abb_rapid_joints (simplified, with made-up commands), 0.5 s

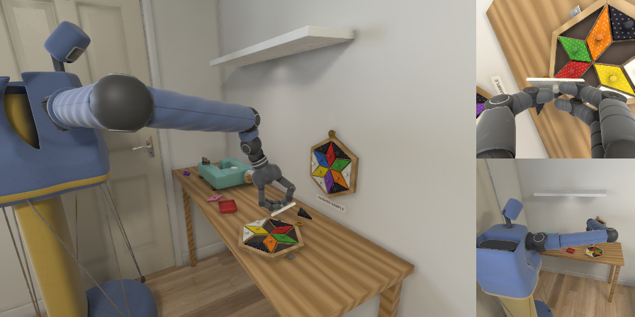R joints 110 79 -120 106 -66 -21 -34, 712 -690 926, 34 -23 -91, -77 48 -42, 3, tips 0 -14 159, 15 14 160, -15 8 159. Torso joints 710. Base. Camera 162 -1351 1355, 47 84 -27, 87 -50 -4
MoveAbsJ [109.7,78.9,-119.9,106.0,-66.1,-21.0,-34.4], v10, fine, tool0;
g_MoveTo 2.6;
Set_thumb [0.0,-14.2,158.7];
Set_index [15.2,13.7,160.1];
Set_middle [-15.2,8.2,159.0];
Set_torso [710.1];
Set_base [0.0,0.0,0.0];

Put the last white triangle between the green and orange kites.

MoveAbsJ [108.1,79.4,-119.5,89.1,-73.3,3.1,-67.9], v200, fine, tool0;
g_MoveTo 0.0;
Set_thumb [0.0,-12.1,157.3];
Set_index [15.2,10.5,158.6];
Set_middle [-15.2,8.4,159.0];
Set_base [0.1,0.0,0.0];
